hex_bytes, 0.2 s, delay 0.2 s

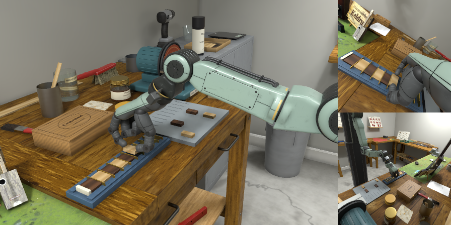R -106 427 721, -7 99 -12, -86 0 52, 19, tips 23 30 129, 23 81 131, 8 54 75, -13 52 67. Base. Camera 463, -1 41 91, 100 2 0

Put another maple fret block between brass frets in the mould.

7DF801812800800800F7E800800800800800800800800800800800800800800800
